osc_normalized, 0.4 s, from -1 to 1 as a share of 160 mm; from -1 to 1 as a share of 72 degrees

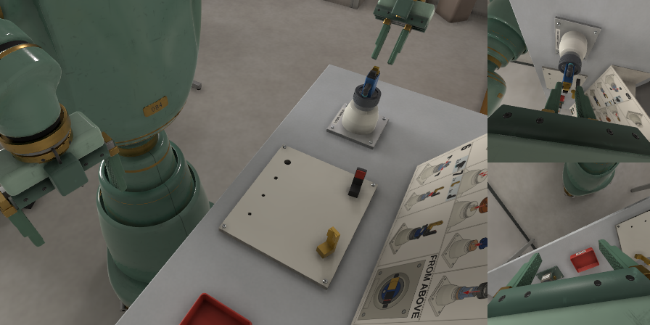R 347 -250 226, 0 0 -100, 0 100 0, 110. L 409 436 171, 12 -61 -78, 98 19 0, 26. Base. Camera 703 -303 635, -47 48 -74, 71 70 0

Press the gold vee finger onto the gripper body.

[0.000, 0.000, 0.000, 0.000, 0.000, 0.000, -1.00, 0.215, -0.487, 0.102, 0.113, 0.014, -0.066, 0.44, 0.000, 0.000, 0.000]
